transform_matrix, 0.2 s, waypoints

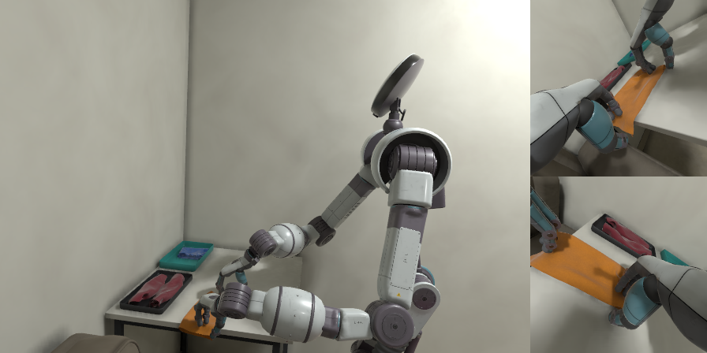R 605 95 26, -4 0 -100, 99 -10 -4, 44, tips 21 26 154, 30 90 155, 6 90 155. L 627 313 17, 22 -20 -96, -72 63 -29, 42, tips 21 -27 153, 30 -89 154, 6 -89 154. Base. Camera 293 1400 704, 16 -98 -14, -98 -17 6
right matrix: 0.098 0.994 -0.037 0.605 0.995 -0.098 0.002 0.095 -0.002 -0.037 -0.999 0.026; gripper: 0.044; thumb: 0.021 0.026 0.154; index: 0.030 0.090 0.155; middle: 0.006 0.090 0.155
left matrix: -0.659 -0.720 0.218 0.627 -0.752 0.629 -0.197 0.313 0.005 -0.294 -0.956 0.017; gripper: 0.042; thumb: 0.021 -0.027 0.153; index: 0.030 -0.089 0.154; middle: 0.006 -0.089 0.154
base: 0.000 0.000 0.000

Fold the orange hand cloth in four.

right matrix: 0.098 0.994 -0.038 0.604 0.995 -0.098 0.002 0.095 -0.002 -0.038 -0.999 0.027
left matrix: -0.666 -0.712 0.223 0.628 -0.746 0.634 -0.204 0.313 0.003 -0.302 -0.953 0.018; index: 0.030 -0.090 0.154; middle: 0.006 -0.090 0.154
